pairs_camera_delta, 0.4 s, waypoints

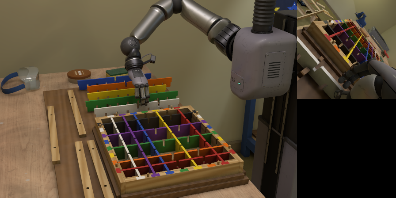R -20 9 1393, 3 94 33, 29 31 -91, 12, tips 12 27 105, 20 52 105, 5 52 105, -8 33 55. Base. Camera 636, 0 -92 -40

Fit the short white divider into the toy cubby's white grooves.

position x=+0 y=+5 z=+2 rotation rx=+0.0 ry=+0.0 rz=+0.1 grip=-2 thumb thumb_x=+0 thumb_y=+3 thumb_z=+0 index index_x=+0 index_y=-2 index_z=+0 middle middle_x=+0 middle_y=-2 middle_z=+0 ring ring_x=+0 ring_y=+0 ring_z=-1 | base forward=+0 left=+0 turn_left=+0.0
